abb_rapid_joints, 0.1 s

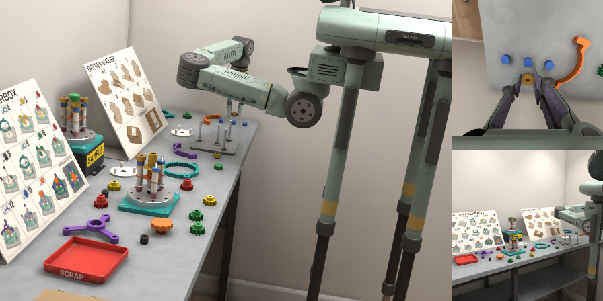R joints -2 98 81 109 82 92 151, 508 -394 48, 2 -9 -100, 98 20 0, 23. Torso joints 577. Base. Camera 110 1742 600, 18 -93 -31, -97 -22 10
MoveAbsJ [-2.0,97.6,80.8,109.2,82.3,91.7,150.5], vmax, fine, tool0;
g_MoveTo 23.2;
Set_torso [576.8];
Set_base [0.0,0.0,0.0];

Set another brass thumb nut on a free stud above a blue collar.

MoveAbsJ [-2.8,100.2,78.3,108.4,79.3,94.0,146.4], vmax, fine, tool0;
g_MoveTo 17.6;
